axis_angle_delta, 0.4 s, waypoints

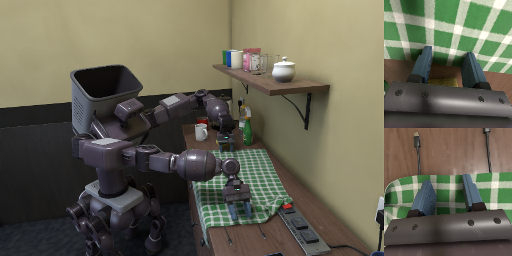R 1019 -98 903, 50 -46 -73, -67 -74 0, 45. L 674 376 894, 0 0 -100, -83 -56 0, 50. Camera 1368 -771 1509, -60 73 -33, 79 62 -6

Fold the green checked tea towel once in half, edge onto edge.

right position: 0.2 0.0 -0.4; rotation: 0.55 0.83 -0.09 0.4; gripper: 3.3
left position: 0.1 0.1 -0.4; rotation: 0.19 -0.98 0.02 0.2; gripper: 3.2
